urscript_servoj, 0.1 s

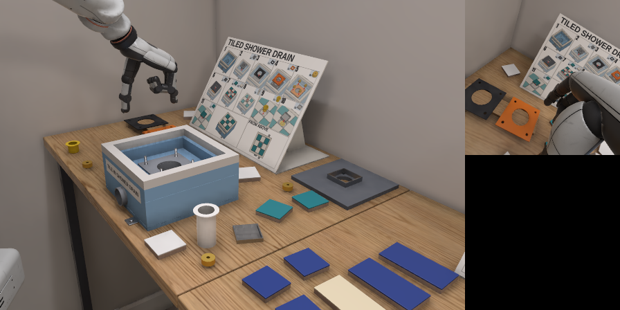R joints 24 16 99 -34 37 43, 663 -287 136, 13 9 -99, 56 -83 0, 83, tips 21 -5 177, 21 137 178, 9 62 105, -14 57 94, -30 55 85. Torso joints 458. Base. Camera -486 -464 492, 91 -4 -41, -3 -100 1
servoj([0.4147, 0.2721, 1.7304, -0.5898, 0.6399, 0.7470])
rq_move(99)
set_thumb([0.021, -0.005, 0.177])
set_index([0.021, 0.137, 0.178])
set_middle([0.009, 0.062, 0.105])
set_ring([-0.014, 0.057, 0.094])
set_little([-0.030, 0.055, 0.085])
set_torso([0.458])
set_base([0.000, 0.000, 0.0000])

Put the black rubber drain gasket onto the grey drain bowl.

servoj([0.3529, 0.3886, 1.5778, -0.6424, 0.7023, 0.7892])
rq_move(100)
